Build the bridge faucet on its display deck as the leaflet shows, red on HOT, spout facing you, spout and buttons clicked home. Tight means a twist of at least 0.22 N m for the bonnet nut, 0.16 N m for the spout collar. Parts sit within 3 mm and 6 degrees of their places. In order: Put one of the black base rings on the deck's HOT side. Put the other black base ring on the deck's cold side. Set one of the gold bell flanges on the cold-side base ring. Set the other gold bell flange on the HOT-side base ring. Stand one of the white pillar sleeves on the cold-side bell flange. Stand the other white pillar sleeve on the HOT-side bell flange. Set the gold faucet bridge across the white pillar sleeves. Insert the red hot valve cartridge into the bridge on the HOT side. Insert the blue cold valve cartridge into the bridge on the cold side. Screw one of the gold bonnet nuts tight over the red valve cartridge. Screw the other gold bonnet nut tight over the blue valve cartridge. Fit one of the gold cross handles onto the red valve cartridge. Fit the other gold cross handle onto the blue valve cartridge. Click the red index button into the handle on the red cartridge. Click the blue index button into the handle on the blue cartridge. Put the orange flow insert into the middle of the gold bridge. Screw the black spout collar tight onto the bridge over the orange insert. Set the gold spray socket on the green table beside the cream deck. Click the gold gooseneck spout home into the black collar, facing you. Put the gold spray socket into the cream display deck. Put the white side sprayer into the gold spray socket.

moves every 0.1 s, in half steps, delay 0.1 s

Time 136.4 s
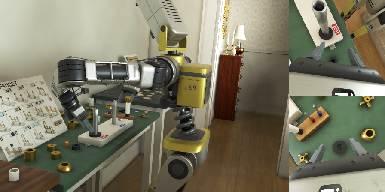C511 R471610721458583463434501575080e545532703 L442596558547583529551501414074e448526479

R502518504 L476450386498524499500
L476448386500524500500
R498500499 L475450385500524500500
L473450386498524499500
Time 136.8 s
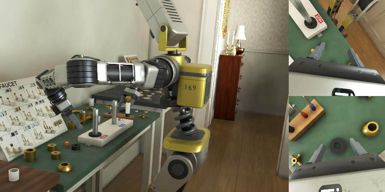C511 R471613722457583464435500576080e545534703 L437585533551583520536501407074e457526469

L474450392498524499500
L477456402498522499500e520492485
L484478431498516499500e512492492
L493498461
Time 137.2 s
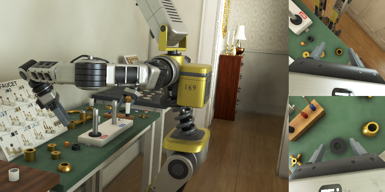C511 R471613722457583464435500576080e545533703 L432575511554583512521501402074e462525465

L497504485498504499500
hold
L498500499
hold
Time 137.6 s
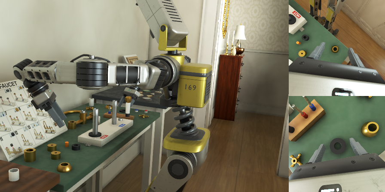C511 R471613722457583464435500576080e545534703 L431576508555583510518500402074e462525465

R500502500
R502510501
R502518501
R500522500
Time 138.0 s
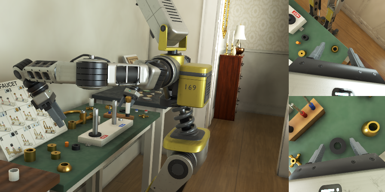C511 R471615722457583464435500576080e544534703 L431576508555583510518500402074e462525465

R500520500
R500510500
hold
hold
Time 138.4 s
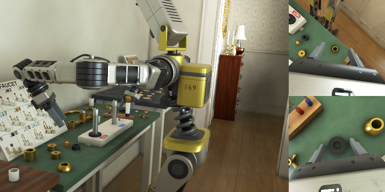C511 R471618722457583464435500576080e543535703 L431576508555583510518500402074e462525465

R500500500
R500500500500500500460
R500500500500500500460
R500500500500500500460
R500500500500500500460
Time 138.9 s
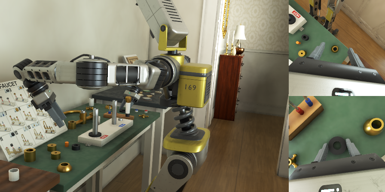C511 R471618722457583464435500576057e543535703 L431576508555583510518500402074e462525465

R500498500500500500490
R500484500500498500490
R501464498500494500490
R501430498500490500500
R501402498500486500500
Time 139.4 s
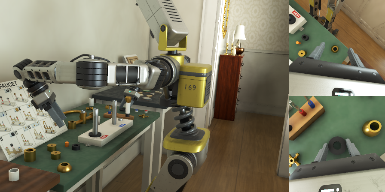C511 R471612722458583463433500574057e546533703 L431576508555583510518500402074e462525465

R501384496498484499500
R501380486498480499500
R498390458500478500500
R496410428500476500500
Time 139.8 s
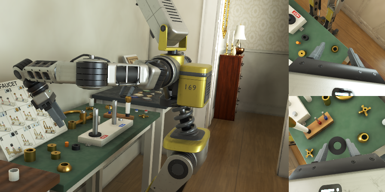C511 R471588719463583457424500565057e551528703 L431576508555583510518500402074e462525465

R493442400500474500500
R492470383498474499500
R492486376498476499500e504494498
R492490373499478502500e498488499
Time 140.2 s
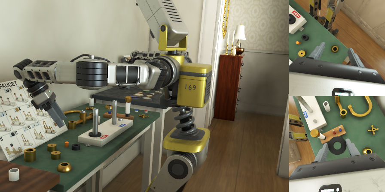C511 R470577697473583452413500550057e554526702 L431576508555583510518500402074e462525465

R492492373499478502500
R492494373497476500500
R492494373497476500500
R492492373497478500500
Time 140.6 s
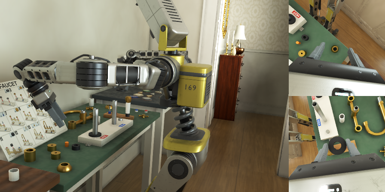C511 R468575670481583448406500534057e549524702 L431576508555583510518500402074e462525465

R492492373498478499500
R491494374500478500500e431470493
R491494380499478502500e425470488
R492494391497480500500e427472485
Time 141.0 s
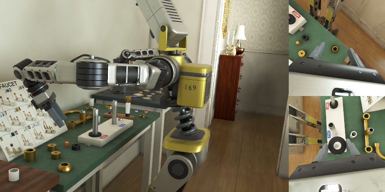C511 R466573643490583446402500518057e535518701 L431576508555583510518500402074e462525465

R494498421497486500500
R496502453500492500500
R499502479
hold
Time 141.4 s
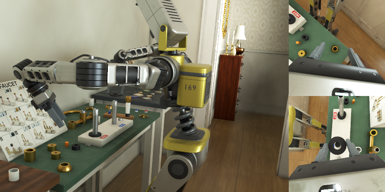C511 R465573628496583444400500508057e526515699 L431576508555583510518500402074e462525465

hold
hold
R499514502
R499526502
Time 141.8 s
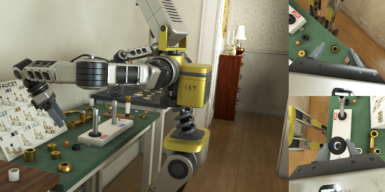C511 R465574627495583444400500508057e526516699 L431576508555583510518500402074e462525465

R499530502
R500528500
R500528500
R502532501
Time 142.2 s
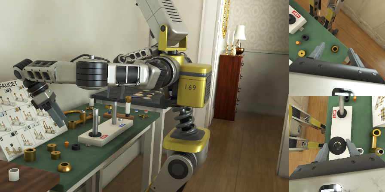C511 R465580627495583444400500508057e525518699 L431576508555583510518500402074e462525465

R499550502
R500572500
R500586500499500502500e480528497
R500590500
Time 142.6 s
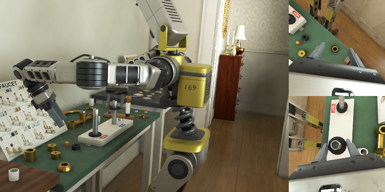C511 R465595628495583444400500508057e522524699 L431576508555583510518500402074e462525465

R500580500
R500566500
R500544500
R500524500
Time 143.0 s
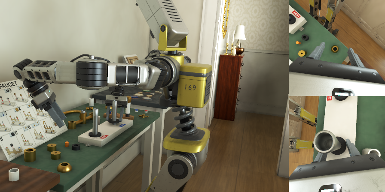C511 R465609627495582444400500508057e518530698 L431576508555583510518500402074e462525465

hold
R502502501
hold
hold
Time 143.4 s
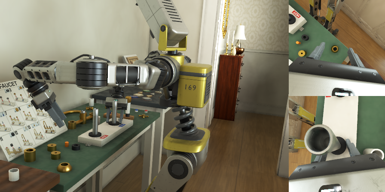C511 R465610628495582444400499508057e518530698 L431576508555583510518500402074e462525465

R500500500501500498517
hold
R500500500500500500500
hold
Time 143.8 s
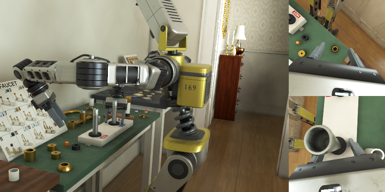C511 R465610628495583444400500508074e518530698 L431576508555583510518500402074e462525465

R499496502
R499484507500504500500
R499466517500512500500
R499438530500522500500
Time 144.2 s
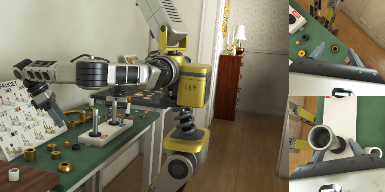C511 R465607629493583444401500512074e521529699 L431576508555583510518500402074e462525465

R498412544500532500500e569458517
R495404563500542500500e591464517
R490414582500548500500e595482512
R483452601500552500500
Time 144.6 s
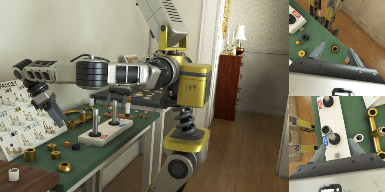C511 R464588643477583449409500541074e539522702 L431576508555583510518500402074e462525465

R473492617500556500500
R471522625500558497500
R471528628501556498500
R471530628500556500500
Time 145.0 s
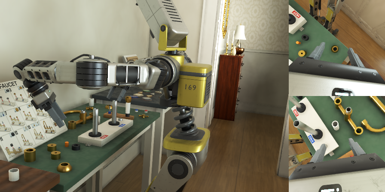C511 R458589669458583463434500575074e550526703 L431576508555583510518500402074e462525465

R471530628500556500500
R471530628503556500500
R473528630503556500500
R473528630500556500500
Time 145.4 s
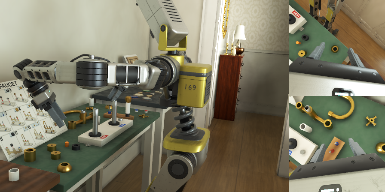C511 R453596697447583483470500595074e550528703 L431576508555583510518500402074e462525465

R473528630500556500500
R473528630502556501500
R475528626503554500500
R477532621503552500500
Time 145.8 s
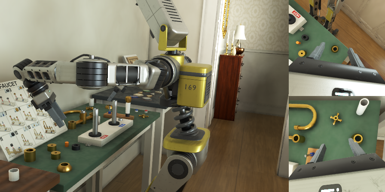C511 R448602725445583506511501599074e542528703 L431576508555583510518500402074e462525465

R480536605502546501500
R487540564500528500500
R493536525500512500500
R496522505
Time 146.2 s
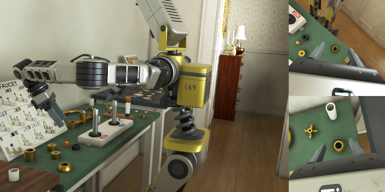C511 R445610740447583518534501594074e532532702 L431576508555583510518500402074e462525465

R497508500
hold
hold
R500516497501500498503
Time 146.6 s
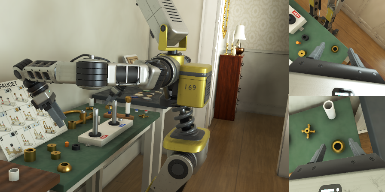C511 R445611740447583518534501594074e532533702 L431576508555583510518500402074e462525465

R501530496
R501536498
R502530501
R500518500
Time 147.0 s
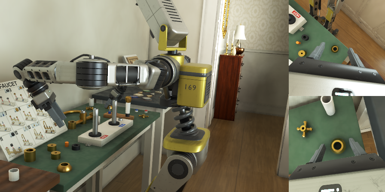C511 R445617740448583519534500594077e530536701 L431576508555583510518500402074e462525465

hold
hold
R500500500500500500460
R500500500500500500460
R500500500500500500460
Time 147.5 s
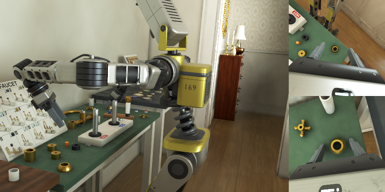C511 R445618740448583519534500594059e529536701 L431576508555583510518500402074e462525465

R500500500500500500490
R500498500500500500490
R501484498500500500490
R502466494500496500500
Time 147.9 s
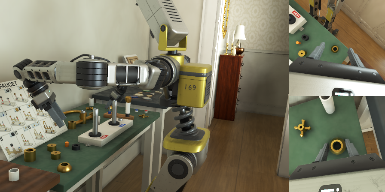C511 R445617740448583519534500594053e530535701 L431576508555583510518500402074e462525465

R506450464500482500500 L500500500
R510442431500468500500
R512444402499456502500
R516452384499448502500
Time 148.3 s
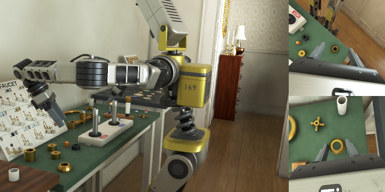C511 R447606727445583508513500599053e540530703 L431576508555583510518500402074e462525465

R518456379500442500500
R519454377500442500500
R521454375500442500500
R521456375500442500500
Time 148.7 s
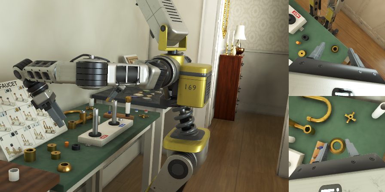C511 R451596701446583485472499596053e549529703 L431576508555583510518500402074e462525465

R521456375498444499500e507490498
R522456377498444499500e496486499
R524456378498442499500
R524456378498442499500
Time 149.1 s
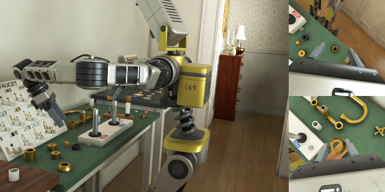C511 R456587674458583465435499576053e549527703 L431576508555583510518500402074e462525465

R524454378498442499500
R524456381500442500500
R526456382499444502500
R524456384497444500500e439472492
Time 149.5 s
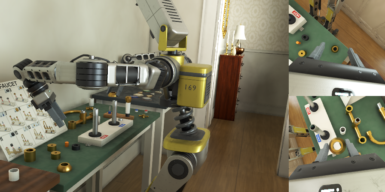C511 R461577649476583450409499542053e541524702 L431576508555583510518500402074e462525465

R525460389498446499500e430468488
R522468402500452500500e433472485
R516492436500470500500
R507516469500486500500
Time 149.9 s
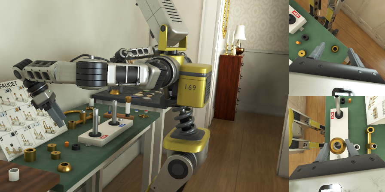C511 R465571628494584445401500510053e527518700 L431576508555583510518500402074e462525465

R502518491
hold
hold
hold
R500512500
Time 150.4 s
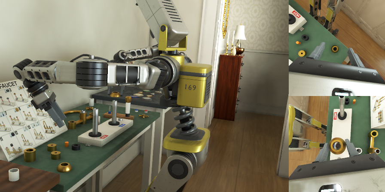C511 R466573627495583445400500508053e526519700 L431576508555583510518500402074e462525465

R500524500
R500528500
R500528500
R500526500
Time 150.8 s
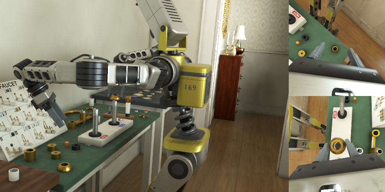C511 R466578627495583445400500508053e525521700 L431576508555583510518500402074e462525465

R500528500
R502546501
R500568500
R500582500
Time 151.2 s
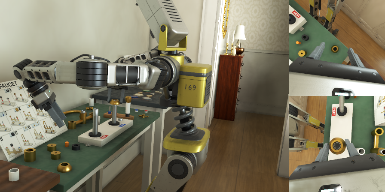C511 R466587627495583445400500508053e524525700 L431576508555583510518500402074e462525465

R500586500e483530496
R500576500e481524495
R500562500e482520493
R502540501500500500500
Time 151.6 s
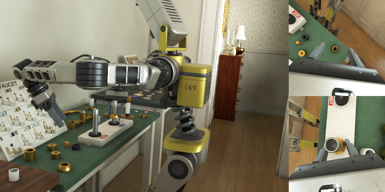C511 R465604627495583445400500508053e520531699 L431576508555583510518500402074e462525465

R500522500
hold
hold
R500500500500500500517 L503518500500500500503
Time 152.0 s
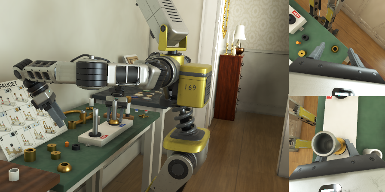C511 R465609627495583445400500508053e519532698 L431576508555583510518500402074e462525465

R500498503 L504542498
R501488511 L508574496
R501472521503502500500 L510602498
R499448546508504499500 L513616497
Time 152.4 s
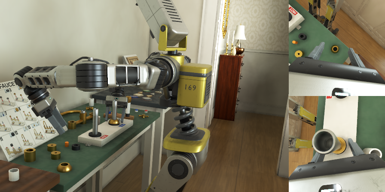C511 R466607629495583445400500508070e521531699 L433588508555583510518500402077e462528465

R498432570515506497500 L512612494e485518509
R493432595522510495500 L509584495e485512509
R489442609528512494500 L504554498e491508508
R486450620532514492500 L502526501
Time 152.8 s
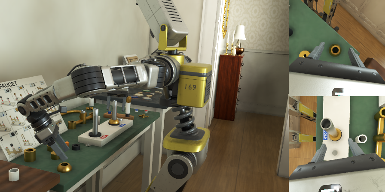C511 R465593645494590457401501514070e531524701 L435609507556582510518500402077e459532467

R485454624535514492500
R485456624535514492500
R483456623535514492500e497472495
R484456618532514492500e492472494
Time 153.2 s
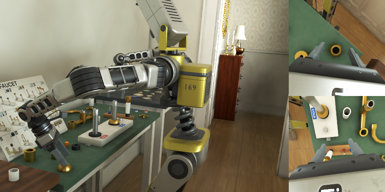C511 R462583672496598480403501525070e533518701 L435611507555583510518500402077e459532467

R488460608531514494500e489478494
R493480576522510495500
R495498542513504497500
R496506517
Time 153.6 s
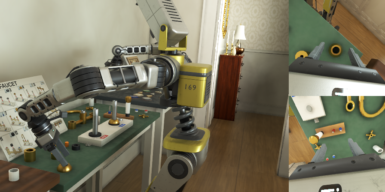C511 R460577691500600498406500533070e531515700 L435611507555583510518500402077e459532467

R498504506503500500500
hold
hold
L498514499
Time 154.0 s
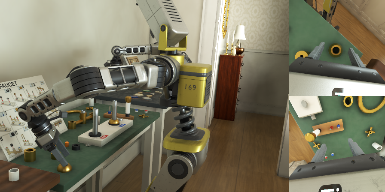C511 R459577693500600500406500533070e531515700 L435611507555583510518500402077e459532467

L498530499
L500536497
L501530498
L500518500
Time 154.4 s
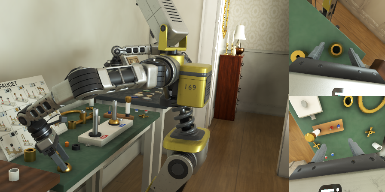C511 R459577692500600500406500533070e531515700 L435616507555583510518500402077e457534469

hold
hold
hold
L500500500499500502460
L500500500499500502460
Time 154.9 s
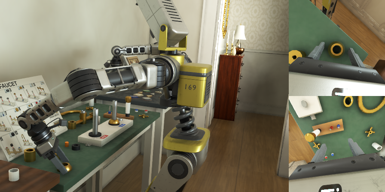C511 R459577692500600500406500533070e531515700 L435618507555583510518500402077e456534469

L500500500500500500460
L500500500500500500490
L502492504500500500490
L503478513500498500490
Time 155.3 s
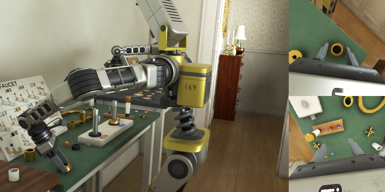C511 R459577692500600500406500533070e531515700 L435618507555583510518500402053e457534469

L507460536500492500500
L514446573500486500500
Re500502500 L519436600501480498500e493480505
L522432610501478498500e488476511
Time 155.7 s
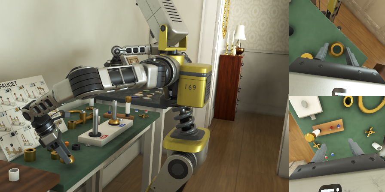C511 R459577692500600500406500533070e531516700 L437609518554583514525500403053e457531469

L522430613501478498500
L522430616500478500500
L522430616500476500500
L522430613501476498500
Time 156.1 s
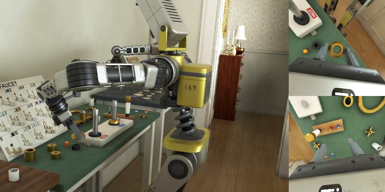C511 R459577692500600500406500533070e531516700 L442594543551583522541499409053e452526474

L522430613503478500500e468468543
L521432614503478500500e466460552
L519432613500476500500
L519434608500478500500
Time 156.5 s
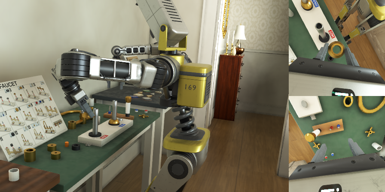C511 R459577692500600500406500533070e531516700 L447579567546583531555500417053e445519485

L516456585501482498500
L509494553501488498500
L503514525
hold
